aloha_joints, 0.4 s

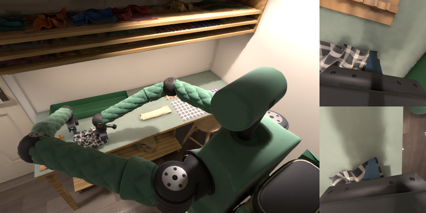R joints 84 -10 -113 67 93 -66 -7, 739 331 14, 0 1 -100, -100 9 0, 0. L joints 88 45 -119 67 101 -62 -76, 917 493 14, 0 0 -100, 100 -9 0, 0. Torso joints 702. Base. Camera -77 426 1045, 61 -41 -68, -52 -85 4
[1.543, 0.781, -2.080, 1.165, 1.770, -1.075, -1.321, 0.00, 1.470, -0.170, -1.981, 1.174, 1.624, -1.158, -0.123, 0.00, 0.702, 0.000, 0.000, 0.000]

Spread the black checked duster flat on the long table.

[1.538, 0.742, -2.083, 1.122, 1.792, -1.076, -1.329, 0.00, 1.485, -0.100, -1.991, 1.299, 1.595, -1.146, -0.065, 0.00, 0.702, 0.000, 0.000, 0.000]
